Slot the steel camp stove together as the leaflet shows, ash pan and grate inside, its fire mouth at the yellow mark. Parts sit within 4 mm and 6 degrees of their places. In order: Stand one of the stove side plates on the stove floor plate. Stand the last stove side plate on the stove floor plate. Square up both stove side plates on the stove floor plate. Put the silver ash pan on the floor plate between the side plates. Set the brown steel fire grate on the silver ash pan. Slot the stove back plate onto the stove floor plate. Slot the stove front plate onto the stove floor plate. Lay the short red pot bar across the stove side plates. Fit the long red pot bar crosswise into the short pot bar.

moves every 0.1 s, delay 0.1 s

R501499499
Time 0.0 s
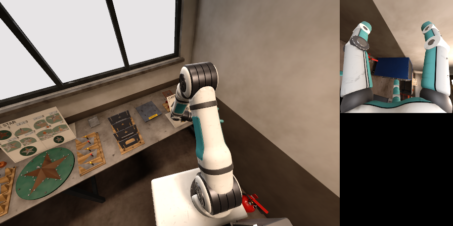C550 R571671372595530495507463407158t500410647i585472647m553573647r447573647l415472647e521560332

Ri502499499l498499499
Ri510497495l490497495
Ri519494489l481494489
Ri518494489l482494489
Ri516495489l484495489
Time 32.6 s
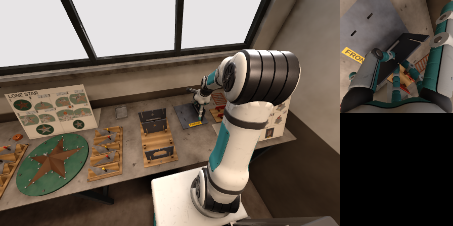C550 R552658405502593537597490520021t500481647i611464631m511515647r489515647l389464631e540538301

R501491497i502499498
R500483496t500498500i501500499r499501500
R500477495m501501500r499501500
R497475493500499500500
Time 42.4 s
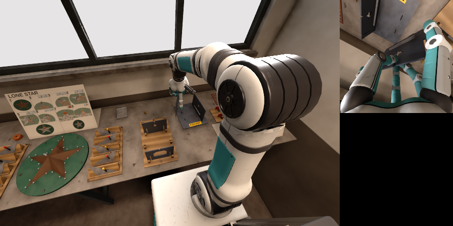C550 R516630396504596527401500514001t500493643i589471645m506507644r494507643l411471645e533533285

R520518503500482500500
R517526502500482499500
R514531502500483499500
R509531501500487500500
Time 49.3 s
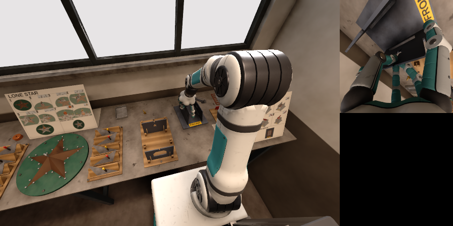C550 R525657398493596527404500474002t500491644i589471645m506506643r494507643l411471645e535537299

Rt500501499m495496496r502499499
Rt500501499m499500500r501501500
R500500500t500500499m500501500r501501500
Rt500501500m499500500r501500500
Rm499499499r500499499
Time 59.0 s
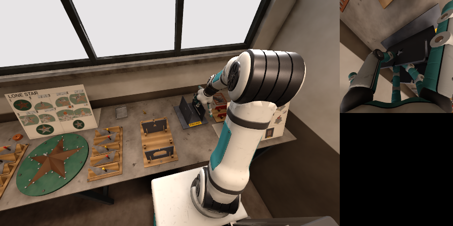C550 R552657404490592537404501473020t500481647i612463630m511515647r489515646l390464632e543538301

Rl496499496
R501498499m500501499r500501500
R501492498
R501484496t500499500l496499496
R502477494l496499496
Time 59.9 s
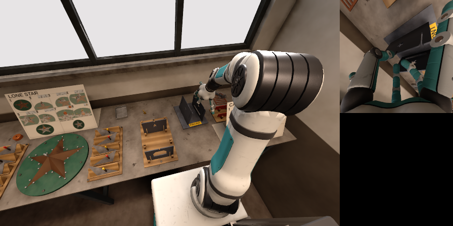C550 R551643401490592538404501473027t500478646i612463629m512517646r488517646l389464631e540534289

R463487485
R459500487
R464510490
R477514496
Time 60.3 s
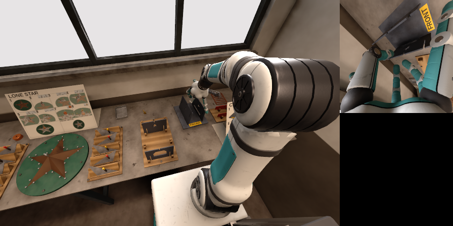C550 R535640396490592538404500473030t500477647i612463629m513519646r487519646l389464631e537533283

R490513500
R497508500
R500502499
hold
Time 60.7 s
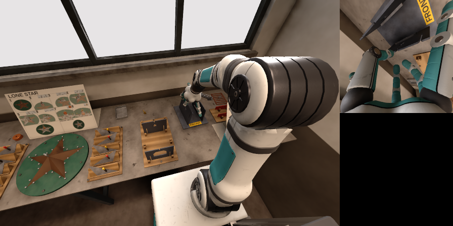C550 R530644395489592538404500473030t500477647i612463629m513519646r487519646l389464631e536533285

hold
R500507501t500502500m500499500r501499500l498499498
R500514503t500505500m498497500r503496500
R500517504
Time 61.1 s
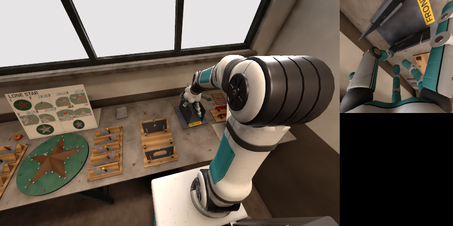C550 R530648396489592537404500473027t500479647i612463629m513518646r487518647l389464631e536534288

R500516503501500500500m498497500
R500515502t500503498m499498499r501498498
R500513502t500508496i498501502m496495497r504494497l501500501
R500512502t500500501i500500499m499499500r500500501l498499498
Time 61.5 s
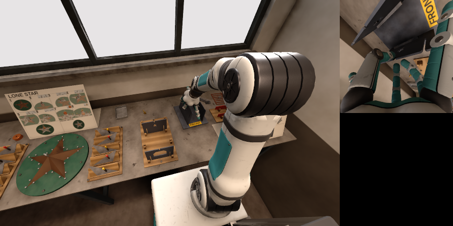C550 R530655398489592538404500473017t500484645i612463630m511515645r490514645l389464631e536535293

R500510501t500502500i500501500m499499500r501498500l499500499
R501505500t500505497i498501502m497496498r503496497l502501501
Rt500498501i502500499m501501502r499501501l499500499
Ri501499499m501501502l498499498
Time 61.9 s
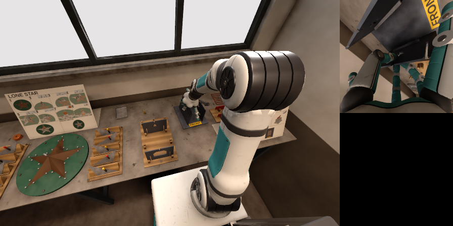C550 R530658398489592538404500473010t500488644i612464630m509512645r492511644l390465632e536536295

Rt500496503m502502502r498503502
Rt500503501m499498501r501498501
Rt500505500m497496500r503496500
Rt500505500m497496500
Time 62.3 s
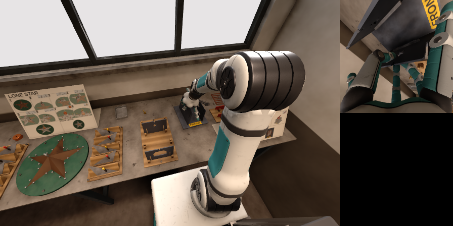C550 R530658398489592538404500473013t500486647i611464631m509513647r491512647l387463629e536536295

Rt500505500m496495500r503495500
Rt500505500m496495500r503496500
Rt500505500m496495500r503496500
Rt500500499m498497500r505494502
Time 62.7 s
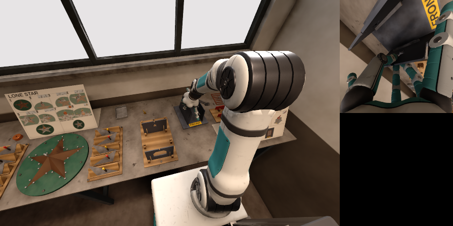C550 R530658398489592538404500473005t500491647i611464631m507509648r493508648l387463629e536536295

Rt500506496i501500499m495494496r505494498
Rt500516490i499501501m490487490r510488489l504501504
Rt500524483i496502504m486481483r514482480l506502505
Rt500526481i494502505m485480482r515481480l506502505
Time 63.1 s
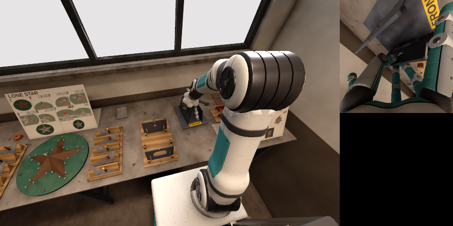C550 R530658398489592538404500473001t500492647i609465633m505507647r494506648l390464632e536536295

Ri493502505r515482483l506502505
Ri494502505l506502505
R500498499i494502504l506502505
R498498498i494502504l506502504
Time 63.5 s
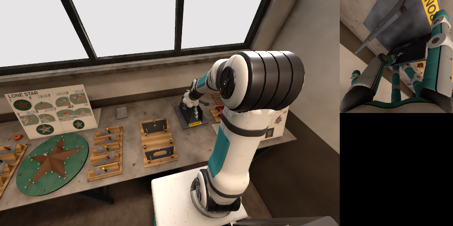C550 R530658398489592538404500473001t500492646i602467639m505507647r494506647l397466638e536536295

R496497498t500525481i496501503r514483485l505502503
R494496497i496501503l504501502
R494496497i497501502l505502503
R494496497i501500499l506502503
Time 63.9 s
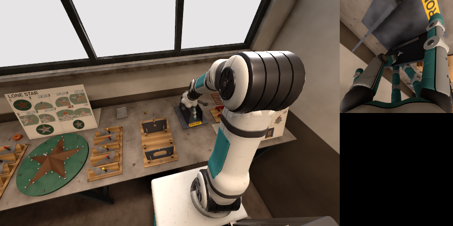C550 R527657397489592538404500473000t500493646i597469642m505507647r494507647l403468641e536536294

R495496497
R498496498t500525482m485480483l504501502
Rl504501502
hold
hold
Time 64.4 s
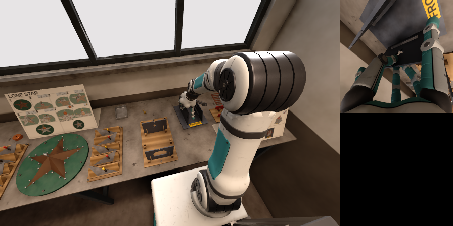C550 R525657397489592538404500473001t500494646i595470643m506508648r494508648l410471645e535535294

R501498499
R501499499
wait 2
R501498499
Rt500519486i504498497m488484487r510486489
Rt500507496i501499499m496494496r504495497
Rt500499500i501500500m501500500r500501500
hold
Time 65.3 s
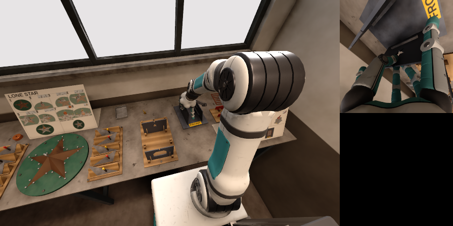C550 R526657397489592538404500473002t500493646i593469644m506508648r494509648l411471645e535536294

Rt500499499i502500499m500500499r500500499
Rt500500499m500500499r500500499
Rt500498499i503499498m501502499r498502499l496499498
Rt500495500i508497495m501503499r498503499l489497494
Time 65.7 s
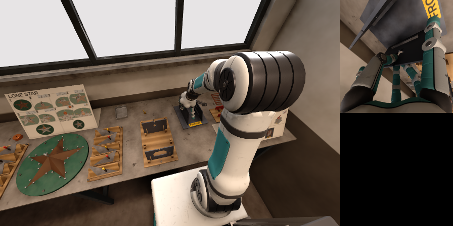C550 R526657397489592538404500473006t500490646i596469643m508510648r493510648l410471645e535536294

Rt500494500i512496491m501502499l485495491
Rt500497501i510497493r499501500l485495490
Ri512496490l488496491
Rl491497493
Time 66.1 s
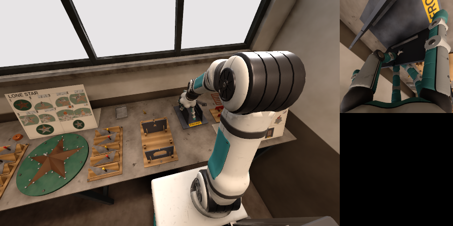C550 R526657397489592538404500473013t500486647i606466636m509512647r491512647l394465635e535536294

Ri507497494l494498495
Rr501500499
Rt500498500m501501500r500501499
Rt500495500i501500499m503504500r497504500
Rr497504500
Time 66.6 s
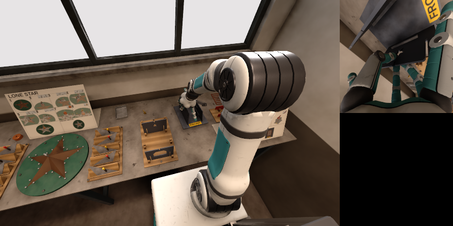C550 R526657397489592538404500473013t500485647i611464631m509512647r492512646l388463630e535535294

Rm502503500
R501498499r499501500
R502492497t500499500m501501500r499501500
R502484496t500499500
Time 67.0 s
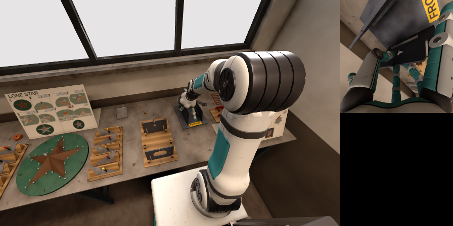C550 R526657397489592538404500473021t500481647i611464631m511515647r489515646l388463630e535535293

R502478495
R503474495t500498500m501501500r499501500
R508470495t500497500m502503500r498503500
R515469497t500497500
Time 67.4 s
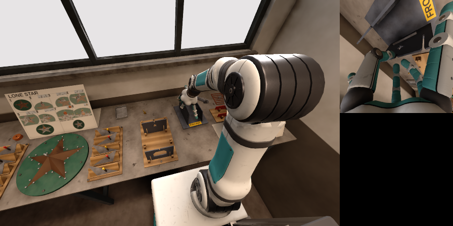C550 R527647395489592538404500473024t500480647i611464631m512516647r488516646l388463630e536533285

R528476503m501502500
R540487509
R541500512499500500500
R535510512
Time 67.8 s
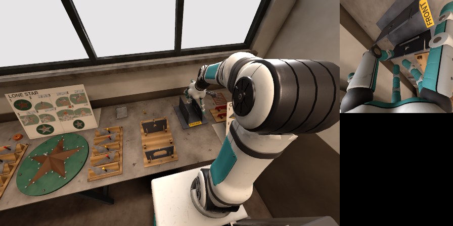C550 R540638397489592538404500473029t500477647i611464631m513518647r487519646l388463630e538533285

R522514509
R510514505
R503508502
hold
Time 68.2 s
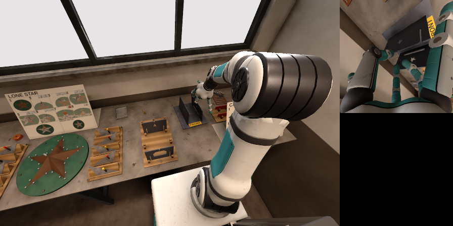C550 R548644401489592537404500473029t500477647i611464631m513518647r487519646l388463630e540535291

hold
hold
R500506500t500504500m498497500r502497500
R499514501t500505500m497496500r503496500
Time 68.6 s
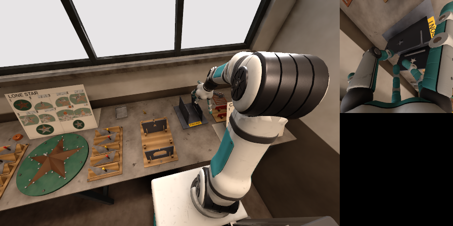C550 R548646401489592538404500473028t500478647i611464631m513518647r487518646l388463630e540535292

R498517502t500502500m499498500r501498500
R499516502t500507497i501500499m496495498r503495498
R500515502t500501500i502499498m499499500r501499500
R500513501t500504498i501500499m497497498r502497498
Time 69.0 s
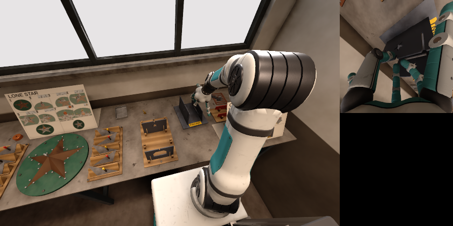C550 R547653402489592537404500473017t500484645i611464631m510514646r490514646l388463630e541536297

R500511501t500508496i498500501m495494496r505494496l503501503
R500509501t500498501i502499498m501501501r500501501l500500499
R500506500
Rt500494503i504499496
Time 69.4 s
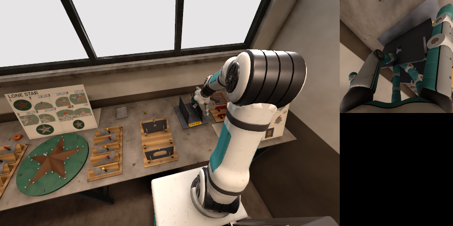C550 R547658403489592537404500473016t500484646i610464631m509513646r491513646l390464632e541538300

Rl496499496
Rt500501500i501500499m499499500r500499500l496499496
Rt500505500m497496500r503496500
hold
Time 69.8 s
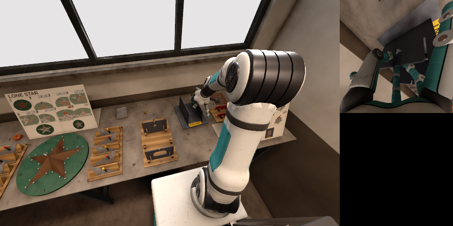C550 R547658403489592538404500473017t500484646i613463629m510513647r490514647l391465632e541538300

Rt500505500m497496500r503496500
Rt500505500m497495500r503495500
Rt500505500m497495500r503495500
Rt500505500m496495499r504495499
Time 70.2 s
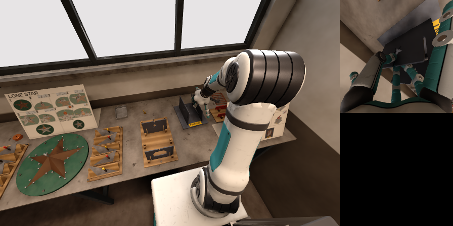C550 R547658403489592538404500473005t500490647i613463629m507508648r493509647l391465632e541538300

Rt500499500m495494502r505494502
Rt500506496i499500501m495494497r504495496l497499497
Rt500515490i495502504m490488489r510488489l499500499
Rt500524483i494502505m485483480r514482480l502501502
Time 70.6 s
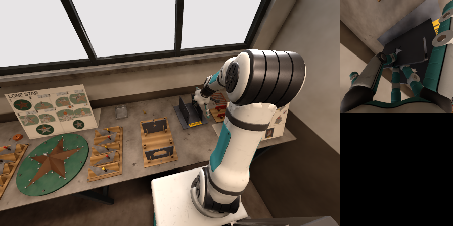C550 R547658403489592538404500473001t500491646i612464630m506505649r494506649l391465633e541538300

Rt500524482i494502505m485482480r515482481l505501504
Rt500524483i494502505m485481482r515481482l506501504
Rt500522484i494502505l505501504
Ri494502504r514480483l505502504
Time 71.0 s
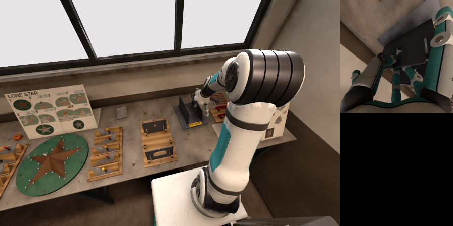C550 R547658403489592538404500473000t500493645i604466636m506506647r495507647l397466638e541538300

R503496499i494502504l506502504
R506496500i494502504r515480483l502501502
R507495501i493502504r514480483
R507495501i493502504l501501501
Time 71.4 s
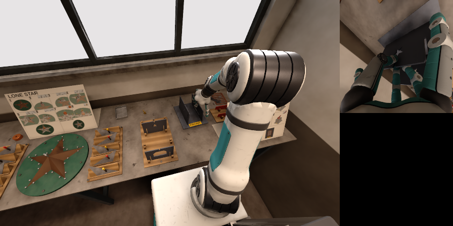C550 R549658403489592537404500473000t500493645i597469641m506506647r495507647l401468640e542538300

R507495501i494502503l501501501
R507496501i495502503m485481483l501500500
hold
R502497499
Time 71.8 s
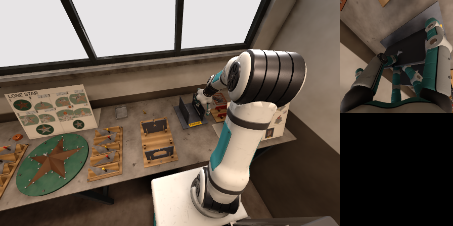C550 R551657404489592538404500473000t500493645i591471645m506507647r495507647l404469642e542538300

R501495498
hold
hold
R501498499
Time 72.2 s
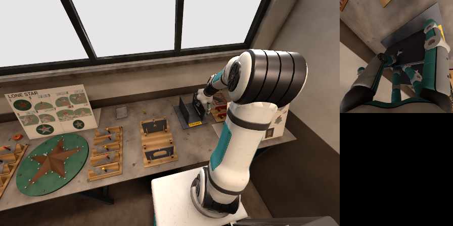C550 R552657404489592538404500473000t500493645i590471645m506507647r495507647l406469644e542538300

R501499500
hold
R502498499
hold
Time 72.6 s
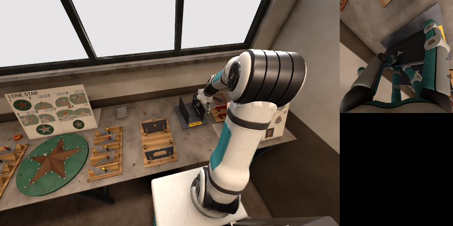C550 R552657404489592538404500473000t500493645i590471645m506507647r495507647l406469644e543538300

R501500499t500517488m489485488r511485488l496499497
Rt500506497m496495497r504495497l498500499
Rt500499500m500501500r500501500l499500500
hold
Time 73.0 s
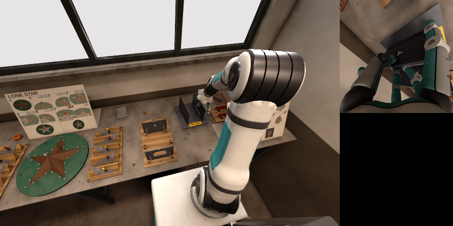C550 R552657404489592538404500473003t500491646i590471645m507508648r494508648l406470644e543538301

Rt500500499m500500499r500500499
Rt500500499m500500499r500500499
Rt500497499i505498497m502503499r498502499l496498497
Rt500496499r498503499
Rt500497500
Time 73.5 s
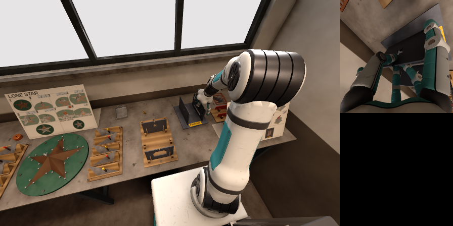C550 R552657404489592538404500473007t500489645i592470644m508509647r492509647l404469643e543538301

Rt500499501i508497495l494498496
Ri512496492m500501500r500501500l490497492
Rt500500501i513496491l489497492
Ri511497492m499500500l491497492
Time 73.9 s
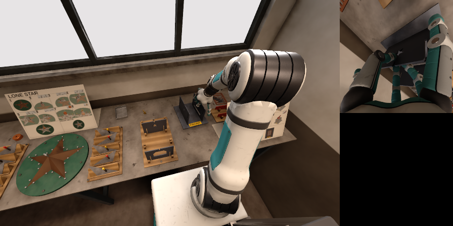C550 R552657404489592538404500473012t500487646i599468640m509511647r491511647l399467639e543538301

Ri508497493l493498494
Rt500498500i505498495m501501500r499501500
Rt500494500i503499497m503504500r497504500
Rt500495500l496499496
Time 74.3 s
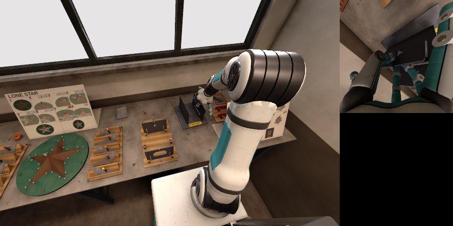C550 R552657404489592538404500473013t500486646i611464630m509512647r491512646l391464633e543538301

Rm502503500r498503500
R500497499
R501490497t500499500i501500500m501501500r499501500
R501482495
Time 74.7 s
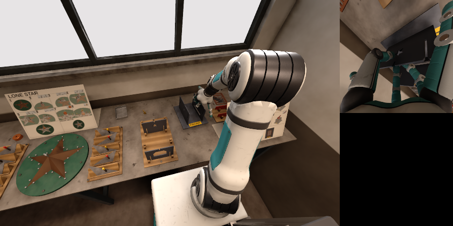C550 R552657404489592538404500473021t500481646i612464629m511515647r489515646l391465632e543538301

R502476494t500499500
R501472494500501500500
R499471494499502500500
R496473494499503500500
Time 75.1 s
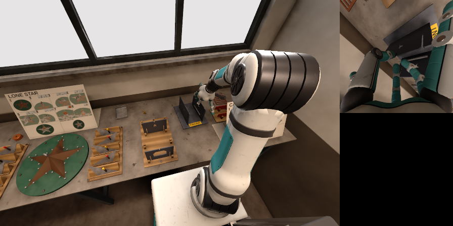C550 R552646402490592538403500474023t500480646i613464629m512516647r488516646l391465632e541535292

R494478495499503500500
R493484495499503501500
R496491497
hold
